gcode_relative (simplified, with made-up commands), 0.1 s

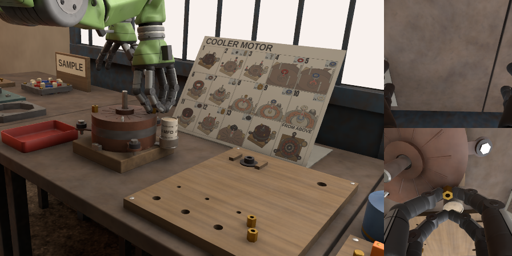R 430 -6 101, 5 -17 -98, 96 26 0, 7, tips 18 -12 146, 18 12 147, -18 6 145, -18 -5 145. L 483 328 125, 0 0 -100, -31 95 0, 126, tips 19 86 139, 18 -86 139, -18 -86 139, -18 87 139. Base. Camera 40 -710 307, 54 78 -30, 83 -55 6

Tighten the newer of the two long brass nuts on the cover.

T1 G91 G1 X-3.7 Y0.6 Z-0.1 A-0.1 B-0.2 C-12.1 S0.0
